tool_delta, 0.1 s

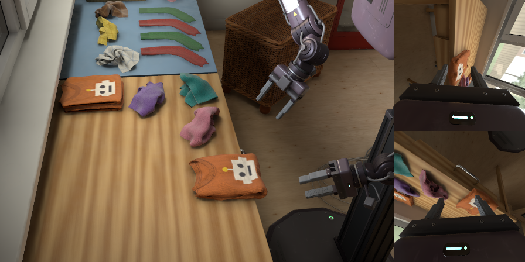R 247 812 1078, -50 86 -11, 66 29 -70, 76. L 319 872 800, -90 43 7, -43 -90 -5, 56. Base. Camera 1717, 2 65 76, 100 -3 0

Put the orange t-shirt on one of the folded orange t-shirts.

R500505504502493492500 L496501505499498500500 B500500500
